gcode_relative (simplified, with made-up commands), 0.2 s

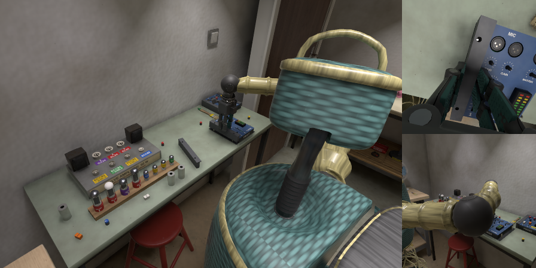R 641 -373 66, 0 0 -100, 17 -99 0, 23. Base. Camera -89 347 741, 64 -50 -59, -59 -81 5

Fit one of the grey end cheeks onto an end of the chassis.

G91 G1 X-0.3 Y-0.4 Z-8.0 A-0.1 B0.0 C0.2 S13.8
